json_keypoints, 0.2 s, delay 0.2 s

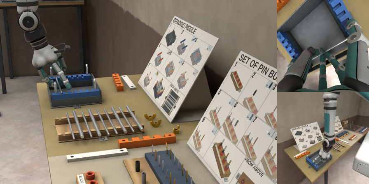R 457 50 53, 32 -7 -94, -94 9 -33, 5, tips 0 -9 147, 94 -30 143, 6 9 148, -7 9 147, -93 -30 143. Base. Camera 145 -1547 578, 34 88 -33, 93 -37 -1
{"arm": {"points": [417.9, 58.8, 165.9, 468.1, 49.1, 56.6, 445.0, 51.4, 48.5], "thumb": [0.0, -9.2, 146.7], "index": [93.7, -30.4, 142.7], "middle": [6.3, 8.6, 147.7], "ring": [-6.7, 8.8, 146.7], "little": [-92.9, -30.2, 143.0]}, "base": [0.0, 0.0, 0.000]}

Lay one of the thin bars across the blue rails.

{"arm": {"points": [417.0, 54.8, 162.7, 465.1, 49.1, 52.5, 446.3, 51.2, 46.0], "thumb": [0.0, -3.2, 143.5], "index": [93.8, -30.5, 142.6], "middle": [2.3, 3.9, 144.5], "ring": [-3.4, 4.0, 143.7], "little": [-92.9, -30.3, 143.0]}, "base": [0.0, 0.1, 0.000]}
